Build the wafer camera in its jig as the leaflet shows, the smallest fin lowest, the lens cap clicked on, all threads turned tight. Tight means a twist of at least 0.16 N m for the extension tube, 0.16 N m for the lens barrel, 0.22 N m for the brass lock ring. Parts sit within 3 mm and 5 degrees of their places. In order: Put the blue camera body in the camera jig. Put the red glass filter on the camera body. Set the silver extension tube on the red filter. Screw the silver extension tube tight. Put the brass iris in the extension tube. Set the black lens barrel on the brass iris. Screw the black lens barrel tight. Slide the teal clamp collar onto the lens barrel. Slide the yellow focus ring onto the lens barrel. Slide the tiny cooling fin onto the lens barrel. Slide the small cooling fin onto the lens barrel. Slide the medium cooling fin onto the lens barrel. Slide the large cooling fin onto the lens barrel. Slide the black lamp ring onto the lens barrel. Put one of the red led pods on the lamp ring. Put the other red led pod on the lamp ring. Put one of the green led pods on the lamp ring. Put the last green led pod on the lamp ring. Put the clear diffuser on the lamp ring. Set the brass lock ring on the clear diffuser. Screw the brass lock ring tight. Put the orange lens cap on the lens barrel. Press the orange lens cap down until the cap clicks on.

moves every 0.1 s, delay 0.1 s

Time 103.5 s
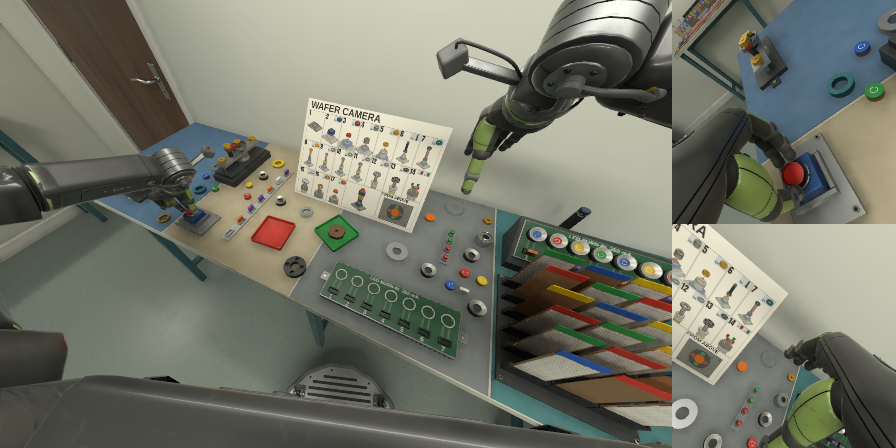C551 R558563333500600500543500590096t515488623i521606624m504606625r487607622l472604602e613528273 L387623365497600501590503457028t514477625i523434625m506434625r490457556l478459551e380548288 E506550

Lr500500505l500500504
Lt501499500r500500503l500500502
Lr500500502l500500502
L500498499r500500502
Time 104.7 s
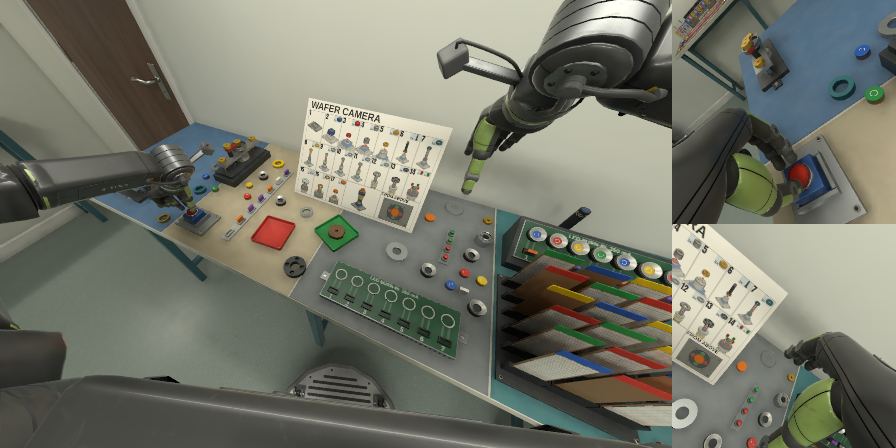C551 R558563333500600500543500590096t515488623i521606624m504606625r487607622l472604602e613528274 L387621365497600501590503457015t515469624i524439625m506438625r490460566l479461559e380548288 E506550

Lt500499500i500501500m500499500r500499500
Lt500496499i499502500m500502500r500500499
Lt501492498i499503499m500504499r500500497l500499498
Lt501488496i499505498m500506498r500500497l501500497
Lt499503501i501498500m500499500r500500501l500500501
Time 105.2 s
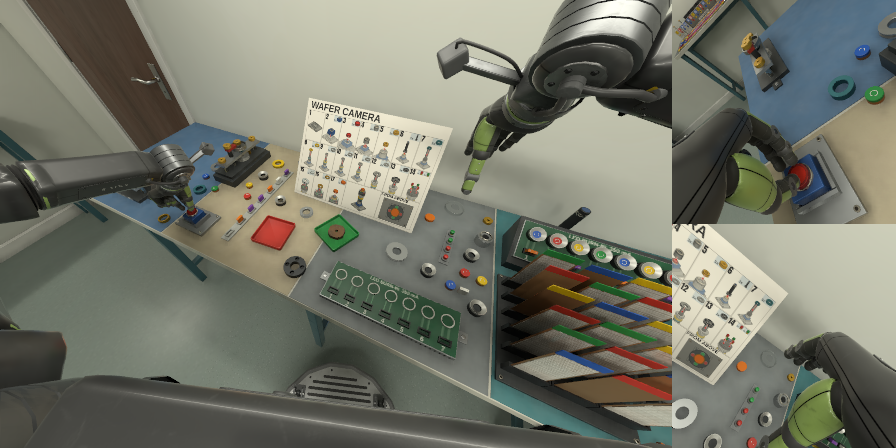C551 R558563333500600500543500590096t515488623i521606624m504606625r487607622l472604602e613528274 L387621365497600501590503457002t516460622i523443624m506442624r490460564l479461558e380548288 E506550

L501500499m500497501l500500502
L501501499m500497502l500500502
L501502499i500499501m500499501
L500503499
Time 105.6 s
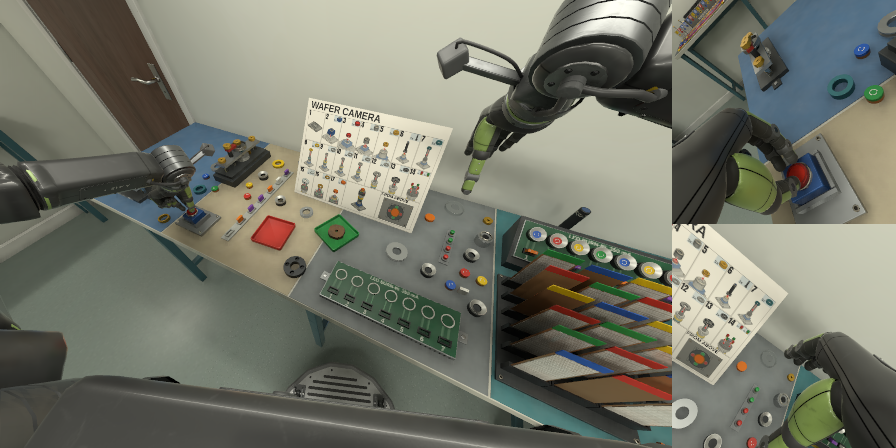C551 R558563333500600500543500590096t515488623i521606624m504606625r487607622l472604602e613528274 L387622365497600501590503457012t515466624i524440625m506440625r490460566l479461560e380548288 E506550

L500503499
L501504499
L501506499t501500500
L500508499
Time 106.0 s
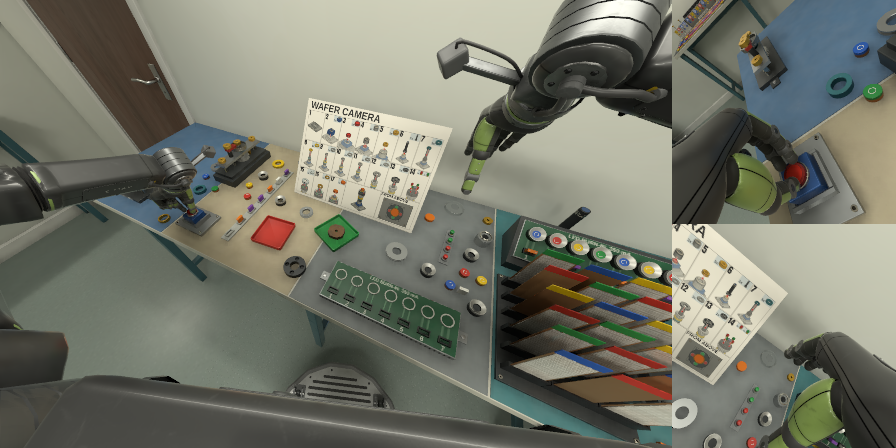C551 R558563333500600500543500590096t515488623i521606624m504606625r487607622l472604602e613528274 L387623366497600502590503457012t513466624i524439626m506439625r490460566l479461560e380549289 E506550

L500510499t502501501
L499512498
L499513498t503502502
Lt504503502
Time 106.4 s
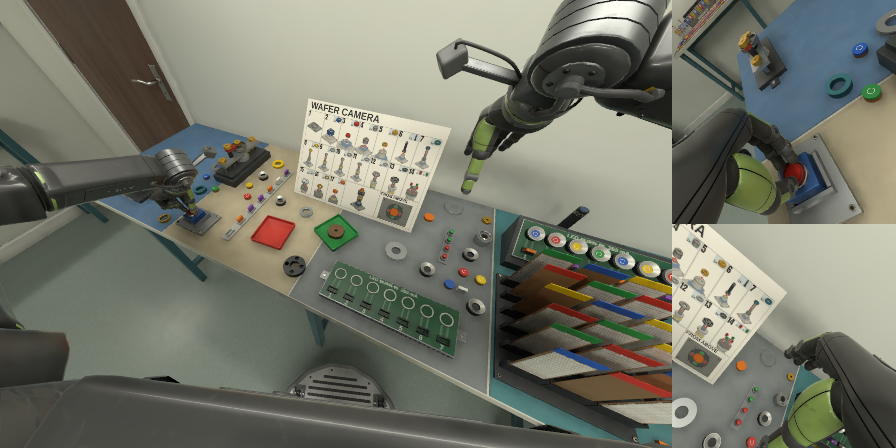C551 R558563333500600500543500590096t515488623i521606624m504606625r487607622l472604602e612528275 L387624367498600502590503457011t513465624i524439626m506438626r490460566l479461560e380549290 E506550

hold
L498514498t505504501i500501499
Lt505505501m500502499
L498509498t506518501i500488499m501490499
L498499499t506523501i500483499m501485499
L499490499t506525501m500487500
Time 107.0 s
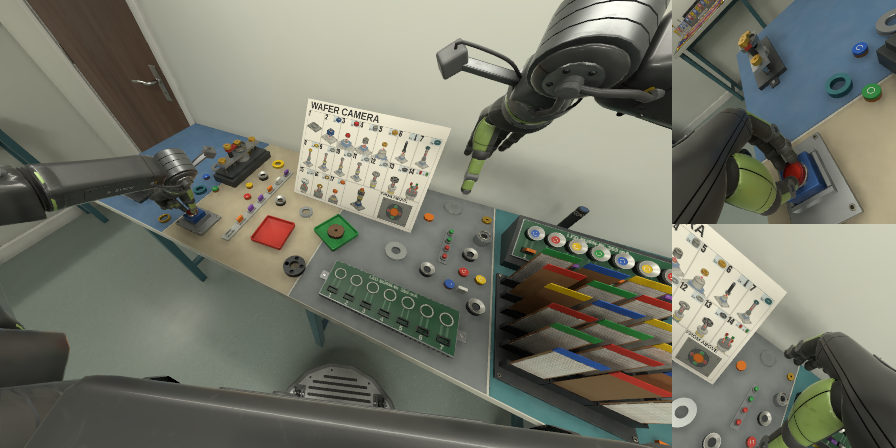C551 R558563333500600500543500590096t515488623i521606624m504606625r487607622l472604602e612528275 L387624367498600502590503457014t514466623i524437625m506437625r490460566l479461560e380549290 E506550

L500483497t501512500i500495500m500495500
L499478493t497498500i500501501
L497477490t496493500
L498482492
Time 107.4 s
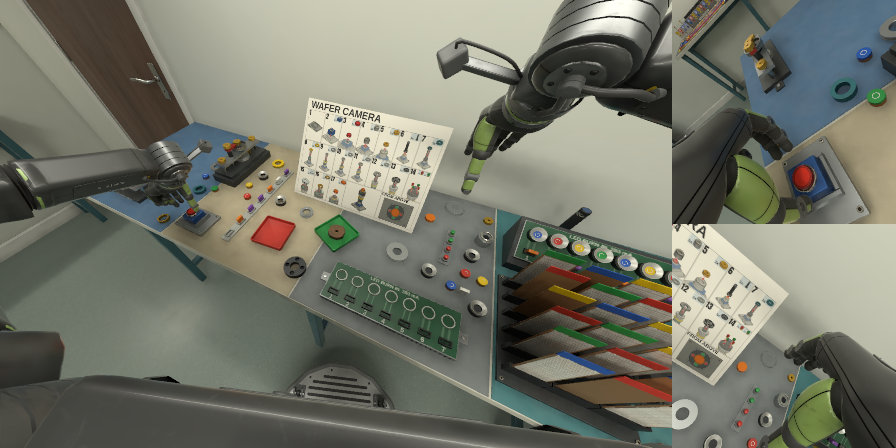C551 R558563333500600500543500590096t515488623i521606624m504606625r487607622l472604602e613528273 L386617364497600501590503457046t517486624i524424625m507425625r490460566l479461560e378547285 E506550

L499491496
hold
hold
L501499499
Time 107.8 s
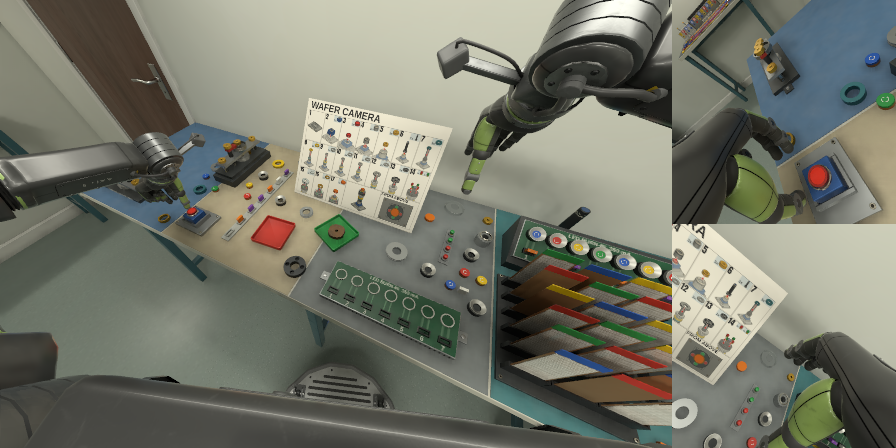C551 R558563333500600500543500590096t515488623i521606624m504606625r487607622l472604602e613528274 L386614363498600501590503457041t515481624i524425625m507425625r490460566l479461560e377546284 E506550

hold
L501498498
L502498498
L502498498
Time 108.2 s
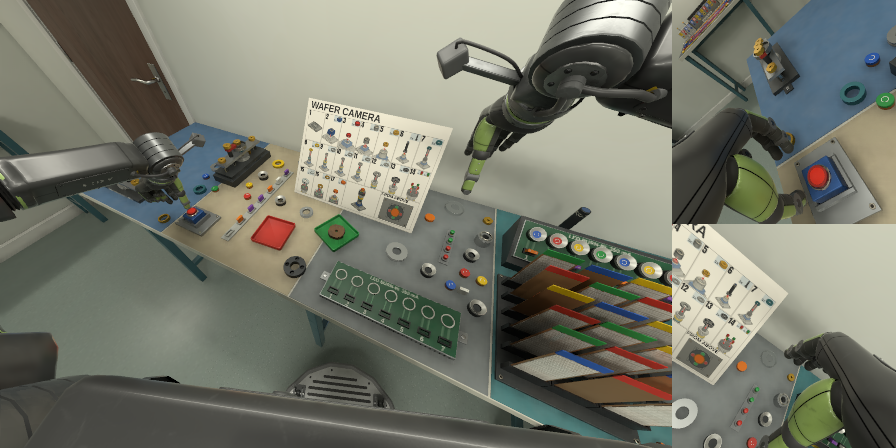C551 R558563333500600500543500590096t515488623i521606624m504606625r487607622l472604602e613528274 L386614363497600501590503457041t515481624i524425625m507425625r490460566l479461560e377546284 E506550

hold
hold
L511498497500501500500e504496505
L523497495500502500500
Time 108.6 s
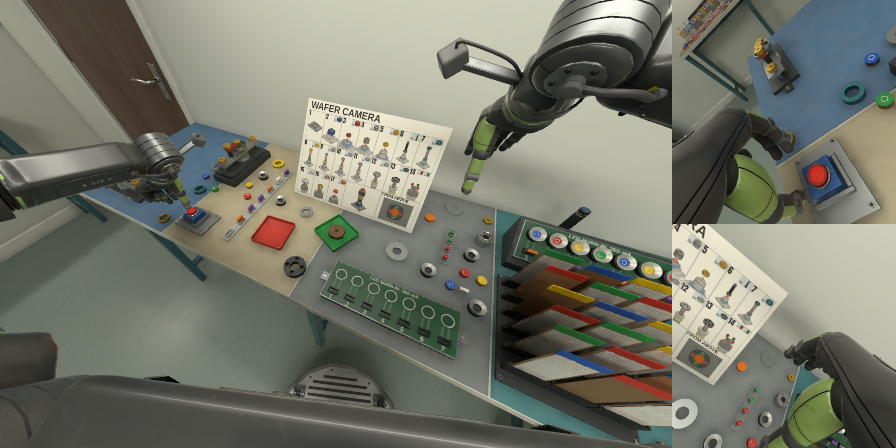C551 R558563333500600500543500590096t515488623i521606624m504606625r487607622l472604602e613528274 L387614362497600501590503457041t515481624i524425625m507425625r490460566l479461560e377546284 E506550

L538496493500503500500
L548497491500503499500
L553497490499504499500
L554496489499504499500
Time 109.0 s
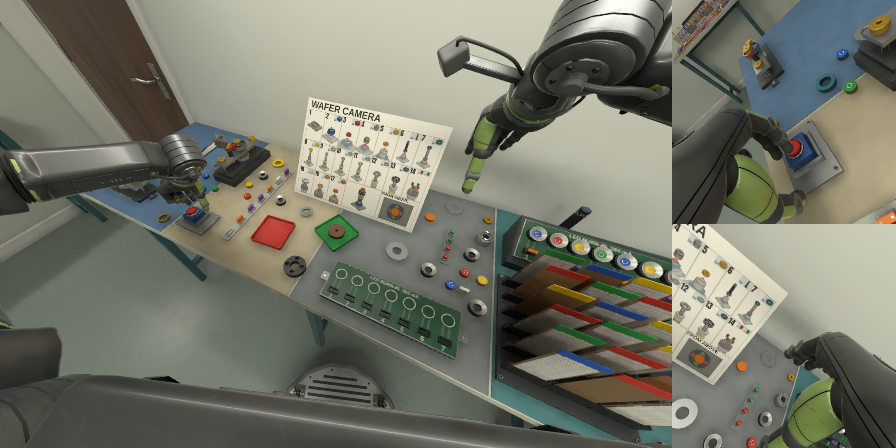C551 R558562333500600500543500590096t515488623i521606624m504606625r487607622l472604602e613528274 L407612359498600501588502452041t515481624i524425625m507425625r490460566l479461560e382543290 E506550

L555496489500504500500e522492523
L555496489500504500500
L555496490499504499500
L554497490499504499500
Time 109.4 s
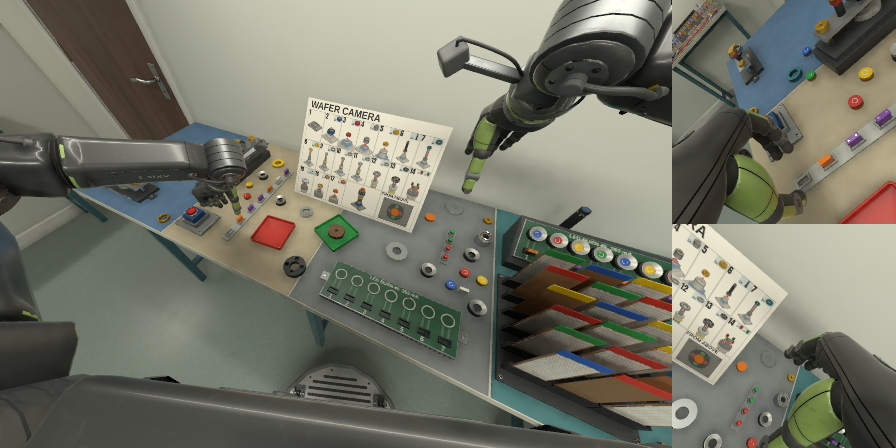C551 R558562333500600500543500590096t515488623i521606624m504606625r487607622l472604602e613528274 L430611355499600501585502447041t515481624i524425625m507425625r490460566l479461560e392541300 E506550

L554497489499504499500
L553496490500503499500
L548496491500503499500
L538498492499503499500e530496515
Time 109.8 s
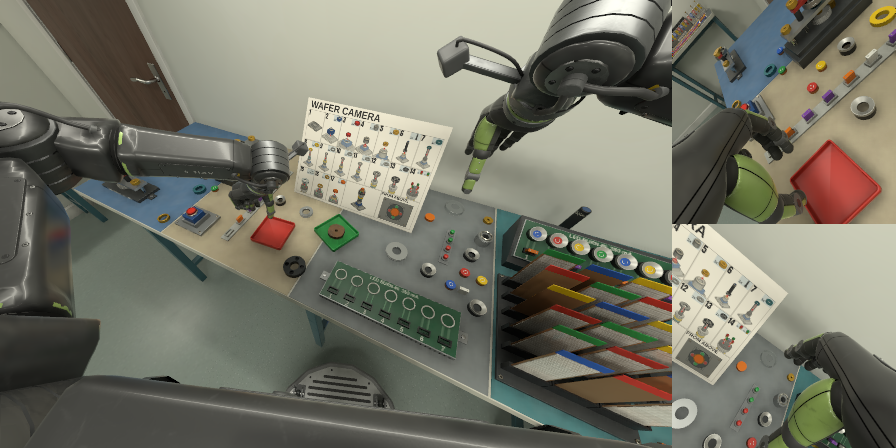C551 R558562333500600500543500590096t515488623i521606624m504606625r487607622l472604602e613528273 L453610351499600500582501443041t515481624i524425625m507425625r490460566l479461560e406540310 E506550

L521498495e518496508
L506498498
hold
hold
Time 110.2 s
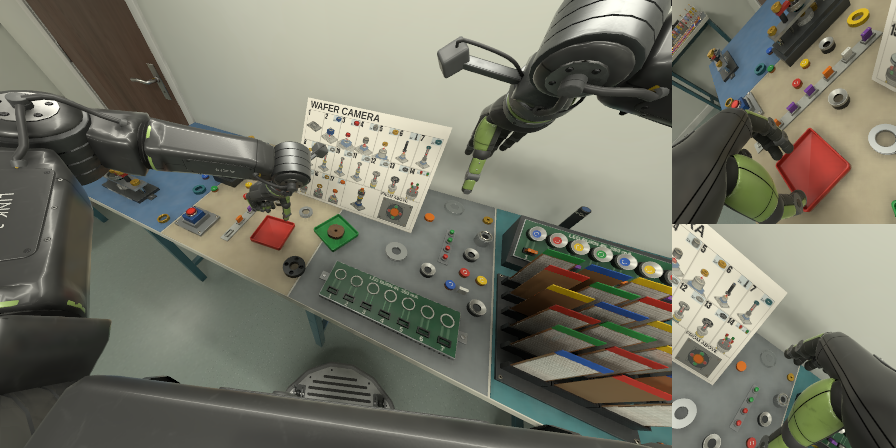C551 R558562333500600500543500590096t515488623i521606624m504606625r487607622l472604602e613528273 L459610350500600500581500442041t515481624i524425625m507425625r490460566l479461560e410539312 E506550

hold
hold
L499500500
hold
L498500500
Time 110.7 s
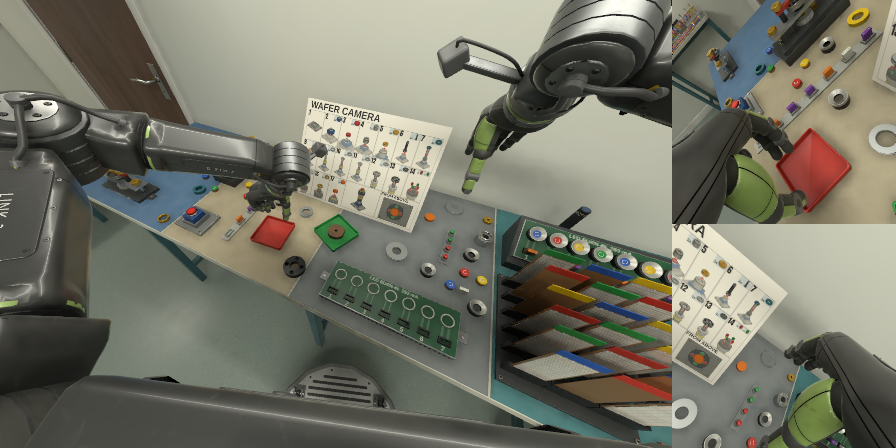C551 R558562333500600500543500590096t515488623i521606624m504606625r487607622l472604602e613528273 L459610350500600500581500442041t515481624i524425625m507425625r490460566l479461560e410539312 E506550

hold
hold
hold
B500500494
B500500484
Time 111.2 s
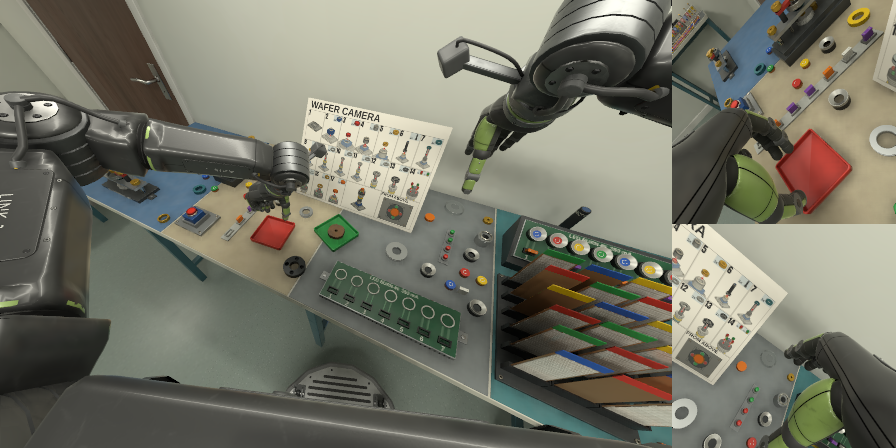C551 R558562333500600500543500590096t515488623i521606624m504606625r487607622l472604602e613528273 L458610350500600500581500442041t515481624i524425625m507425625r490460566l479461560e410539312 E506550

B500500471
B501500459
B501500448
B501500439
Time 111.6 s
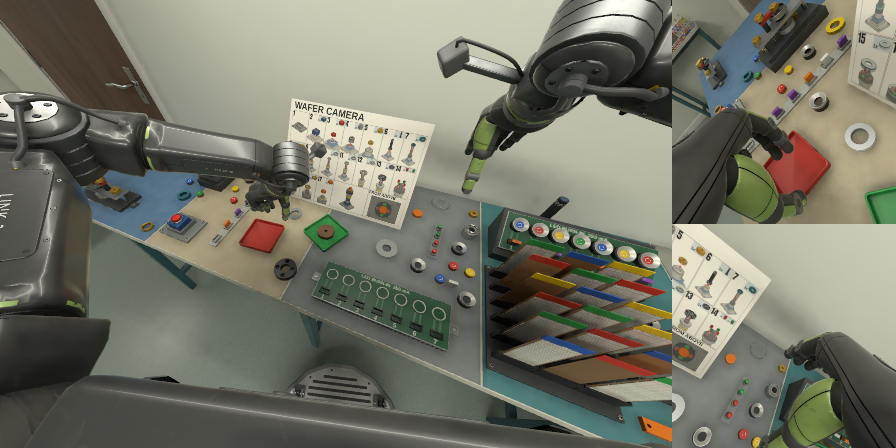C551 R558562333500600500543500590096t515488623i521606624m504606625r487607622l472604602e613528274 L458610350500600500581500442041t515481624i524425625m507425625r490460566l479461560e410539312 E506550

B501499432
B501499427
B501500424
B501500424
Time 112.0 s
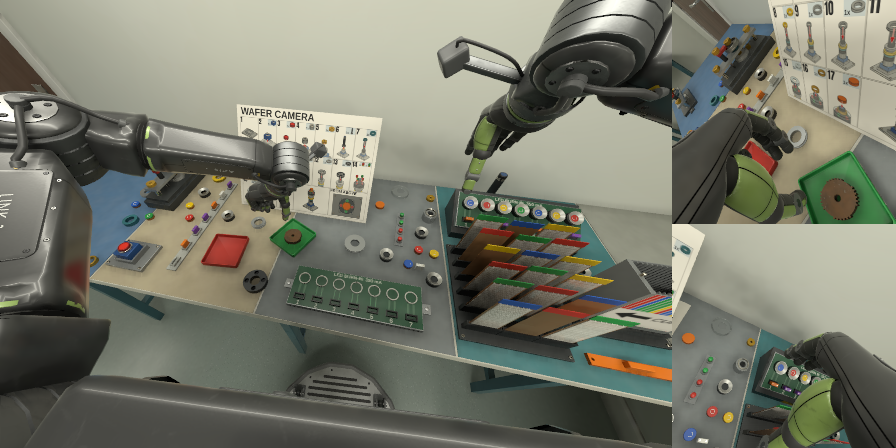C551 R558562333500600500543500590096t515488623i521606624m504606625r487607622l472604602e613528273 L458610350500600500581500442041t515481624i524425625m507425625r490460566l479461560e410539311 E506550

B501499426
B501499429
B501500435
B500500442
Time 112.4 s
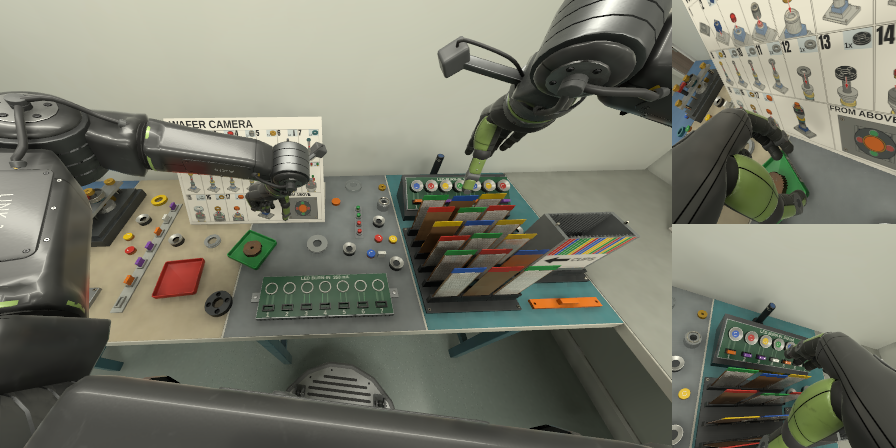C551 R558562333500600500543500590096t515488623i521606624m504606625r487607622l472604602e613528273 L458610350500600500581500442041t515481624i524425625m507425625r490460566l479461560e410539312 E506550

L499499499 B500500451
B501500462
B501500475
B500500487
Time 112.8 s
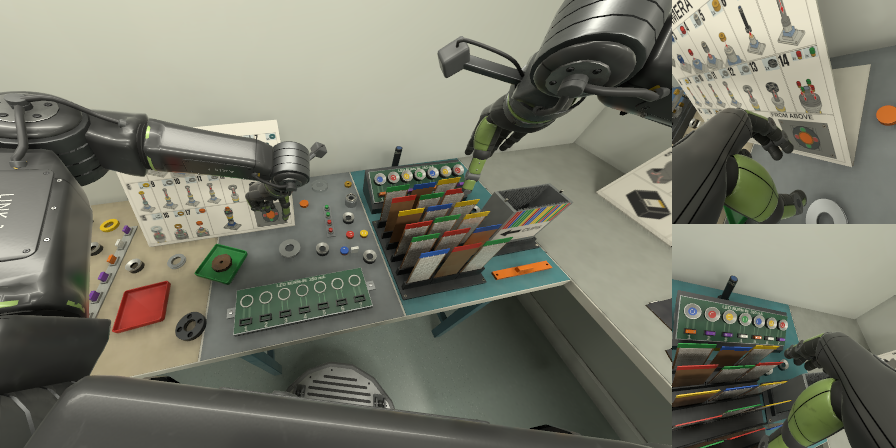C551 R558562333500600500543500590096t515488623i521606624m504606625r487607622l472604602e613528273 L458610350500600500581500442041t515481624i524425625m507425625r490460566l479461560e411539312 E506550

hold
hold
hold
hold
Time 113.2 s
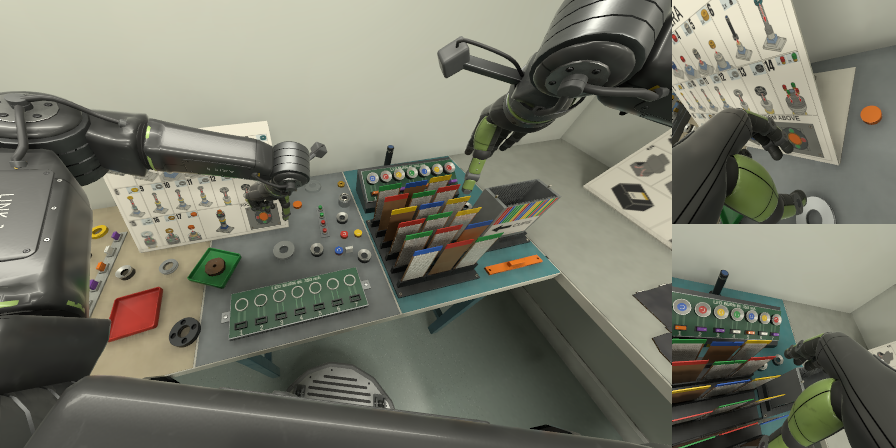C551 R558562333500600500543500590096t515488623i521606624m504606625r487607622l472604602e613528273 L458610350500600500581500442041t515481624i524425625m507425625r490460566l479461560e410539312 E506550

hold
L508501505500503500500t500506500i500493500m500494500
L517503512500506500500
L528505520500509500500i500495500
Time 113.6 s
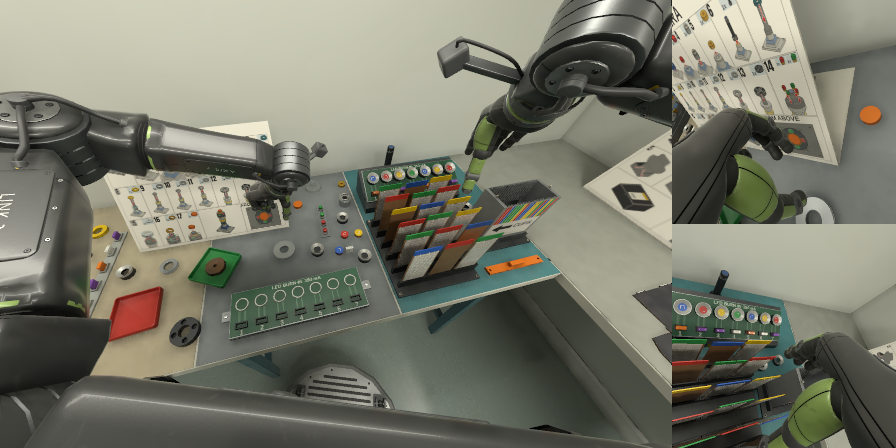C551 R558562333500600500543500590096t515488623i521606624m504606625r487607622l472604602e613528274 L460611351500600500580500440043t515482624i524424625m507424625r490460566l479461560e411539312 E506550

L537507526500512500500
L541509529501514500500t500501500
L543509530501514499500
L543509531501514499500
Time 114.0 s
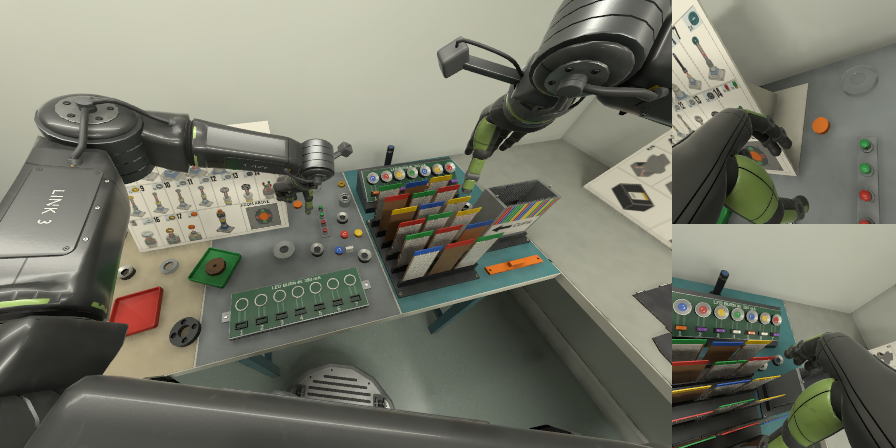C551 R558562333500600500543500590096t515488623i521606624m504606625r487607622l472604602e613528273 L474614362499600499569500428053t515487624i524419625m507419625r490460566l479461560e424542317 E506550

L543508531501514500500
L542508531501515500500
L542508530501515499500
L535507525501512499500
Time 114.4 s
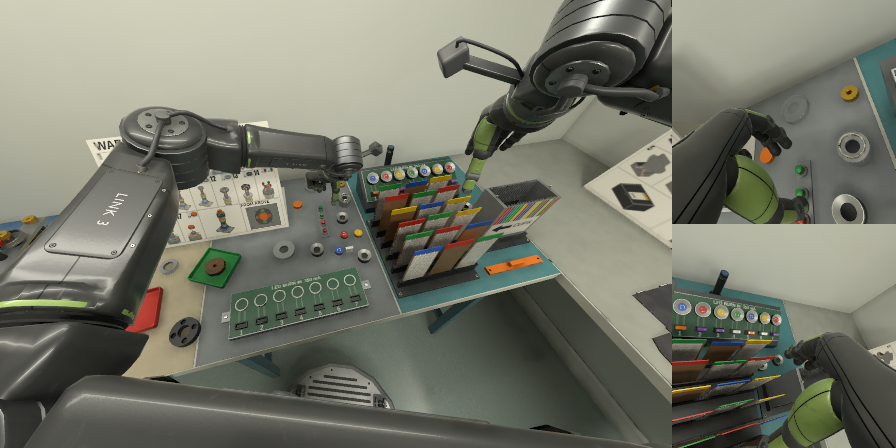C551 R558562333500600500543500590096t515488623i521606624m504606625r487607622l472604602e613528273 L493618376499600499552500415053t515487624i524419625m507419625r490460566l479461560e441547320 E506550

L526505519501509499500
L514502510501505499500
hold
hold
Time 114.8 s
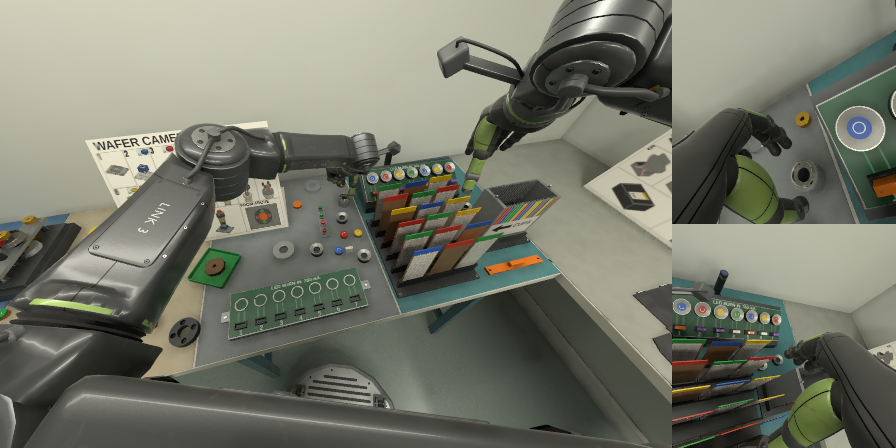C551 R557562332500600500543500590096t515488623i521606624m504606625r487607622l472604602e612528273 L505621385500600500540500408053t515487624i524419625m507419625r490460566l479461560e452552319 E506550

hold
L498507500500500500500
L497515501
L498519500
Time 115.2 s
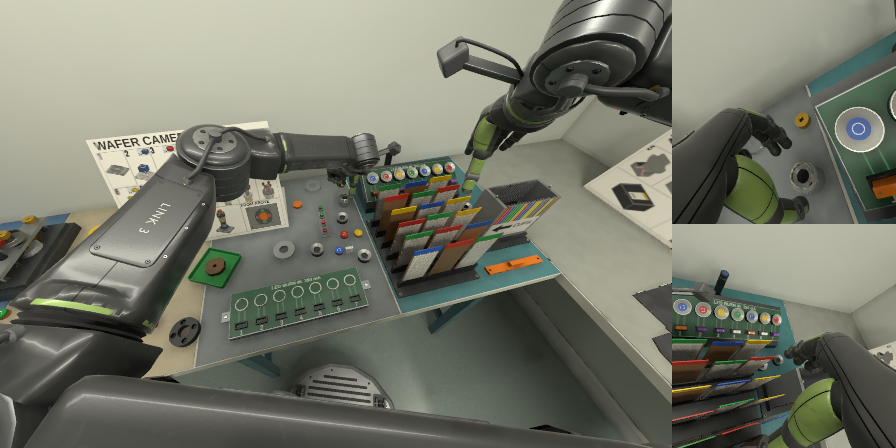C551 R557562333500600500543500590096t515488623i521606624m504606625r487607622l472604602e613528273 L505622385500600500540500408053t515487624i524419625m507419625r490460566l479461560e453553319 E506550

L498516499
L499513499
L499509499
L499506498
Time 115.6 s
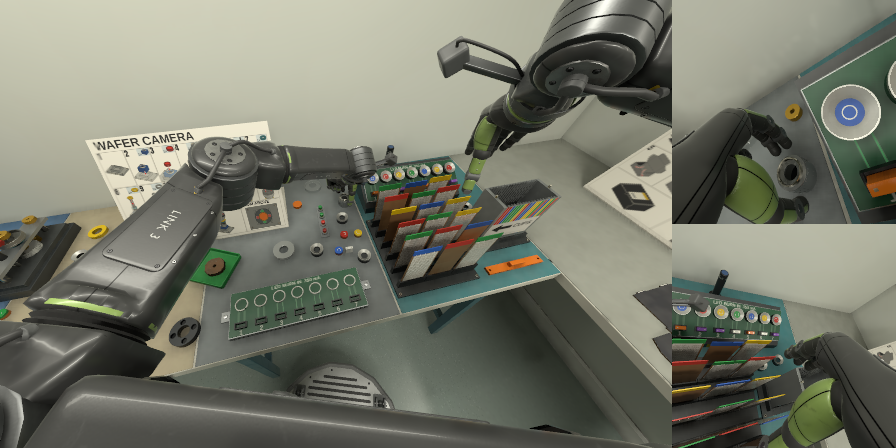C551 R557562333500600500543500590096t515488623i521606624m504606625r487607622l472604602e612528273 L504630385500600500540500408053t515487624i524419625m507419625r490460566l479461560e454558319 E506550

L498504499
hold
L499499499
hold
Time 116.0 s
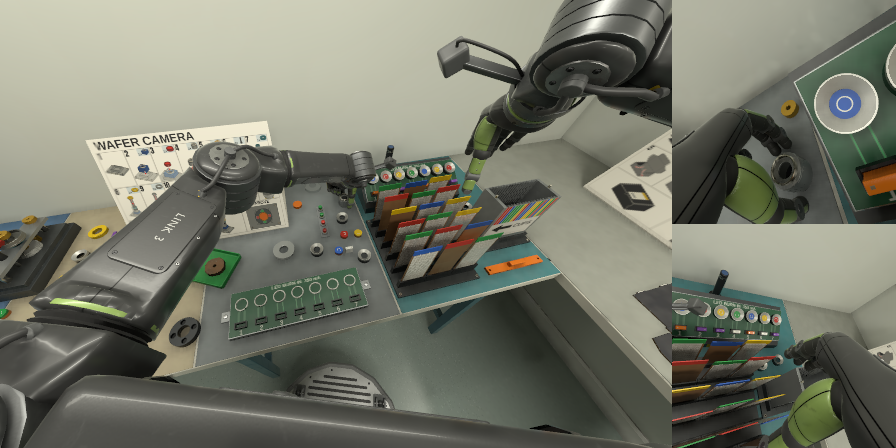C551 R557562333500600500543500590096t515488623i521606624m504606625r487607622l472604602e612528273 L504632385500600500540500408053t515487624i524419625m507419625r490460566l479461560e454559319 E506550

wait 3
Lt500495500i500505500m499505500
hold
Lt500495500i500505500
Lt500496500i500505500m500504500
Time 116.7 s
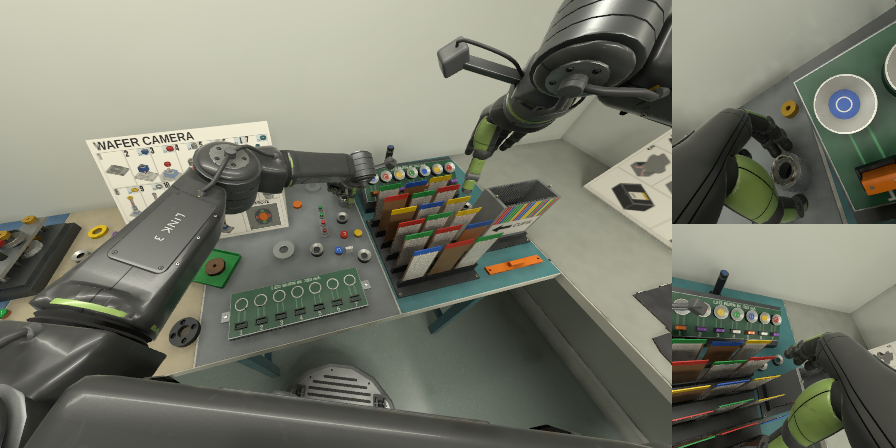C551 R557562333500600500543500590096t515488623i521606624m504606625r487607622l472604602e612528273 L504632385500600500540500408046t515484624i524423625m506423625r490460566l479461560e454559319 E506550

Lt500496500i500505500m500504500
Lt500496500i500505500m500504500
Lt500496500i500505500m500504500
Lt500496500i500502500m500504500
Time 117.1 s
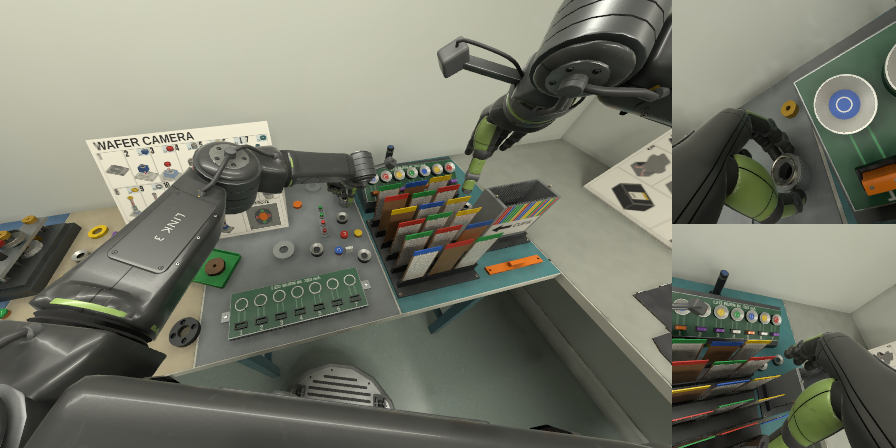C551 R557562333500600500543500590096t515488623i521606624m504606625r487607622l472604602e612528273 L504632385500600500540500408037t515479625i524428625m506427625r490460566l479461560e454559319 E506550

Lt500498500m501500500
Lt500491498i499504499m500503499r500500498l500500499
Lt501484496i499507498m500506498r500500497l501500497
Lt501483496i499509498m500507498
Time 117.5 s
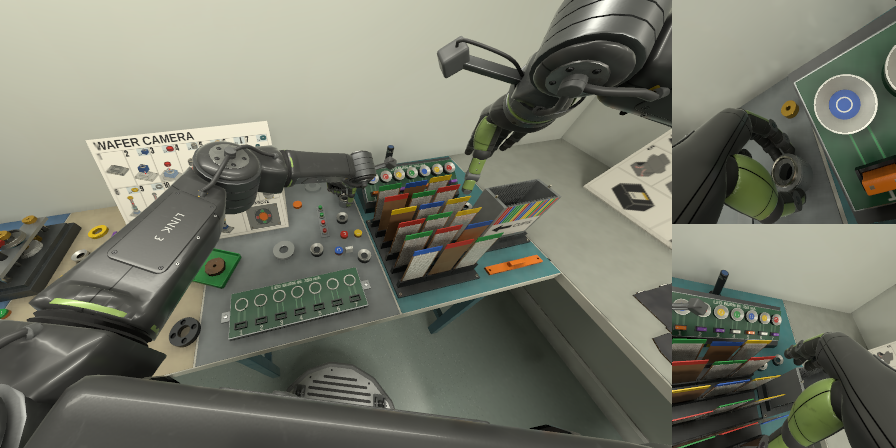C551 R557562333500600500543500590096t515488623i521606624m504606625r487607622l472604602e612528273 L504632385500600500540500408035t515479625i524429626m506428625r490460566l479461559e454559319 E506550

Lt501483496i499510498m500509497r500500497l501499497
Lr500500497
Ll500500498
Lt502483496r500500497l500500498
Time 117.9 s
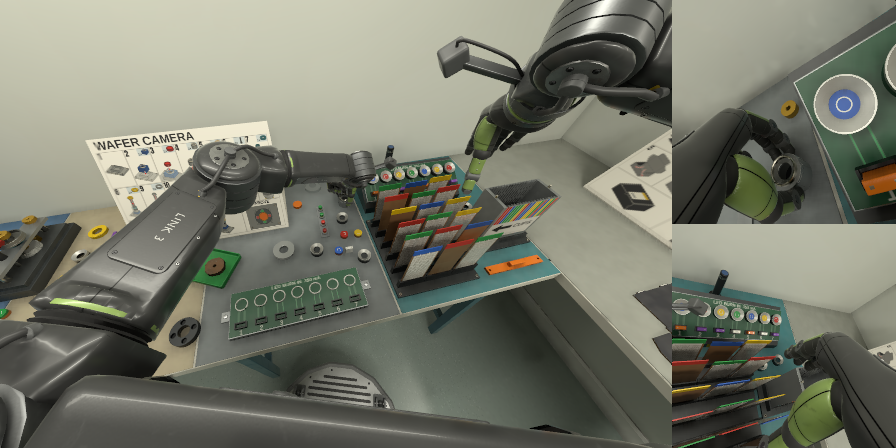C551 R557562333500600500543500590096t515488623i521606624m504606625r487607622l472604602e612528273 L504632385500600500540500408033t515477624i524430625m506429625r490460561l479460555e454559319 E506550

hold
L499493497r500499497l500499498
L498482494
L496471484
L495464469r500499498l500499498
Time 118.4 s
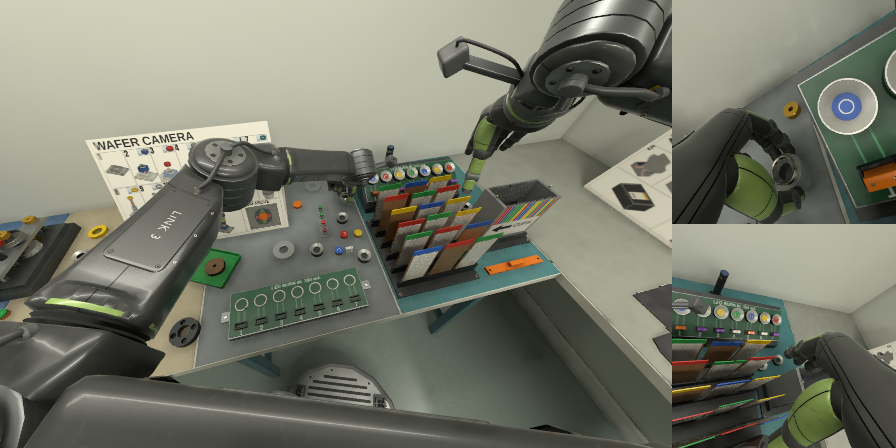C551 R557562333500600500543500590096t515488623i521606624m504606625r487607622l472604602e612528273 L504627383500600500540500408033t515477624i524430625m506429625r490459558l479459553e451554319 E506550

L494460458
L493459453
L492461452r499498499
L493462452499499500500
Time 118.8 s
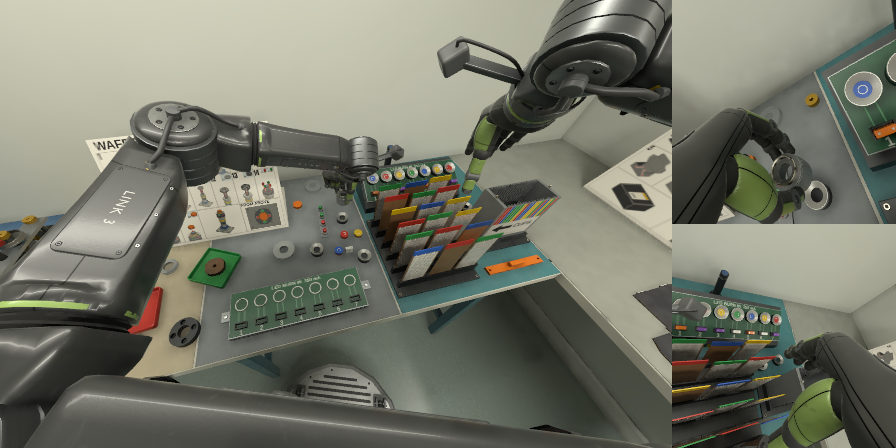C551 R557562332500600500543500590096t515488623i521606624m504606625r487607622l472604602e613528273 L502613368500600501540501408033t515477624i524430625m506429625r490459556l478458551e442543319 E506550

L493464455
L494467460
L495477472
L497489486
